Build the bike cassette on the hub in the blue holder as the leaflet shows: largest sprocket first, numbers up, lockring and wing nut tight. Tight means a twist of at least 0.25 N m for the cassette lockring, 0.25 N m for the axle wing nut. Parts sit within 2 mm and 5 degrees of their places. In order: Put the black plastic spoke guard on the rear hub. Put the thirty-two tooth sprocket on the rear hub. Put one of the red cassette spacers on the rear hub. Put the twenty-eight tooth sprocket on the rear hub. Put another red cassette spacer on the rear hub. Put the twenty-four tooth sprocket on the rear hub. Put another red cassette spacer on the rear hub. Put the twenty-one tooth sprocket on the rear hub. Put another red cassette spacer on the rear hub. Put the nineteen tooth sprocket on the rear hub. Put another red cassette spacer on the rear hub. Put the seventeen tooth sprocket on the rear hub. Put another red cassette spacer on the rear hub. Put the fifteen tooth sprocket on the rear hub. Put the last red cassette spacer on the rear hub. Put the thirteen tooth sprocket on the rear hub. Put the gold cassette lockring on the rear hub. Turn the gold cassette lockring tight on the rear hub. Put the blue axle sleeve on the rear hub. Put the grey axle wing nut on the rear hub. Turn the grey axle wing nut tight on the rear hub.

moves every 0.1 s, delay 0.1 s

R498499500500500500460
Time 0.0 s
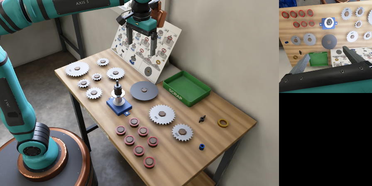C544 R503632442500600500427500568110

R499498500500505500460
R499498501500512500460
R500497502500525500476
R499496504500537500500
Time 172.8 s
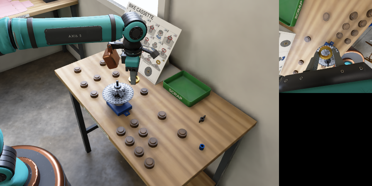C544 R493660429501600500492500400043

R456512509500484501500
R472521506500490501500
R487524503500495501500
R494519501
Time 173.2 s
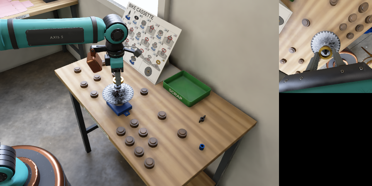C544 R478665433500600500511500401043

R498511500
hold
hold
hold
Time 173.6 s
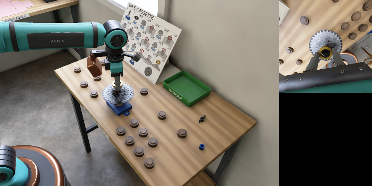C544 R478670433500600500512500401043

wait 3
R498499500500500499500
hold
R498501500
R499503499
R499504499
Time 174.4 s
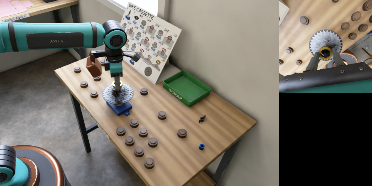C544 R478670433500600500512500401043

R499503499
hold
hold
hold
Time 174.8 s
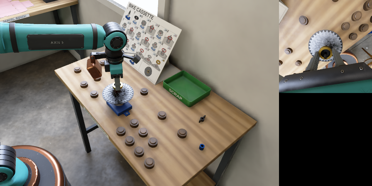C544 R478671432500600500512500401042

R499499500500523500500
R499499500501546500500
R499499501501564500500
R499499501501568500500
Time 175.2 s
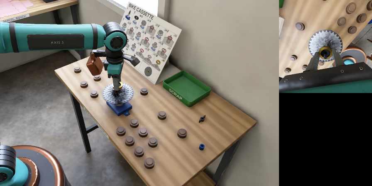C544 R478671432500600500479500402042

R499499501501569500500
R499499501501569499500
R499499501500569499500
R499499501500568499500
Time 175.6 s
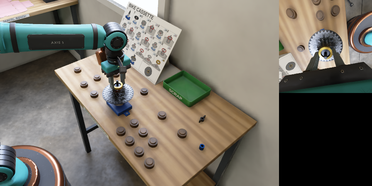C544 R478671432500600500414500450042

R499499501501568499500
R499499501501568499500
R499499501501569499500
R499499501501569499500
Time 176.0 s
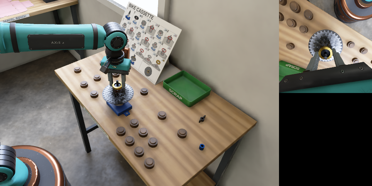C544 R478672432499600499405500530042

R499499501500569499500
R499499501500569499500
R499499501500569499500
R499499501500565499500
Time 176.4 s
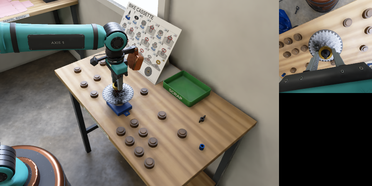C544 R478672432499600500459500591042

R499499501500545499500
R499499501500523499514
hold
hold
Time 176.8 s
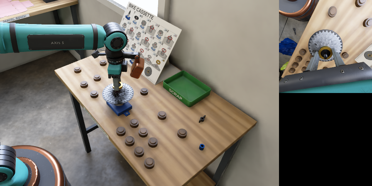C544 R478672433500600500509500600052

R499498499
hold
R498498496
R500498493
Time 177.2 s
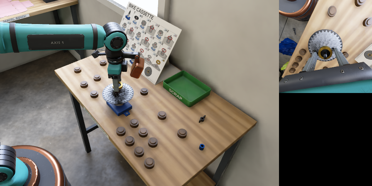C544 R478672432500600500509500600056

R511498489
R523498486
R524499479
R515499469
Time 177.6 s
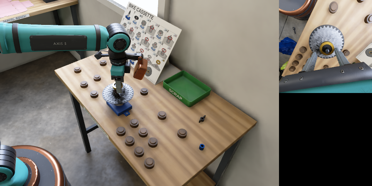C544 R482671429500600501509499600057

R495499465
R480499470
R467499483
R459499496
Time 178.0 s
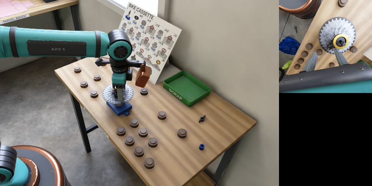C544 R482672418500600500509499600056

R460499512
R469499523
R485499532
R501499535
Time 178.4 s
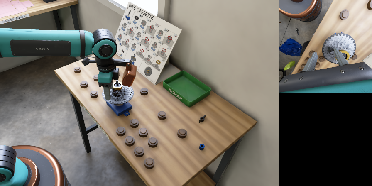C544 R469672422500600500509500600056

R518499529
R531499520
R538499504
R538499490
